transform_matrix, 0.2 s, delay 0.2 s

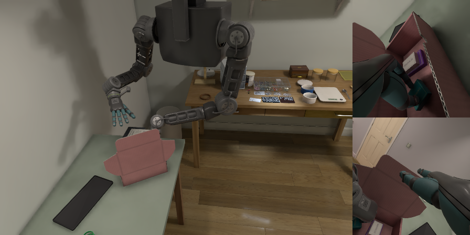R 384 -203 251, 28 29 -92, 64 65 40, 49, tips 69 88 87, 34 146 93, 6 157 98, -23 148 94. L 378 -77 31, 15 32 -93, -91 42 0, 9, tips 14 -30 125, 15 -65 125, 6 -44 74, -10 -40 66. Base. Camera 1095 532 925, -71 -43 -55, -47 88 -7
right matrix: -0.714 0.643 0.278 0.384 0.701 0.654 0.285 -0.203 0.002 0.399 -0.917 0.251; gripper: 0.049; thumb: 0.069 0.088 0.087; index: 0.034 0.146 0.093; middle: 0.006 0.157 0.098; ring: -0.023 0.148 0.094
left matrix: -0.388 -0.910 0.149 0.378 -0.850 0.415 0.324 -0.077 -0.357 -0.001 -0.934 0.031; gripper: 0.009; thumb: 0.014 -0.030 0.125; index: 0.015 -0.065 0.125; middle: 0.006 -0.044 0.074; ring: -0.010 -0.040 0.066
base: 0.000 0.000 0.000

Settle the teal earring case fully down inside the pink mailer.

right matrix: -0.715 0.641 0.279 0.397 0.699 0.656 0.285 -0.187 0.000 0.399 -0.917 0.250; thumb: 0.069 0.088 0.086
left matrix: -0.388 -0.910 0.148 0.378 -0.850 0.415 0.325 -0.077 -0.357 0.000 -0.934 0.026; gripper: 0.010; thumb: 0.015 -0.030 0.124; index: 0.015 -0.065 0.126; middle: 0.006 -0.044 0.075; ring: -0.010 -0.040 0.067
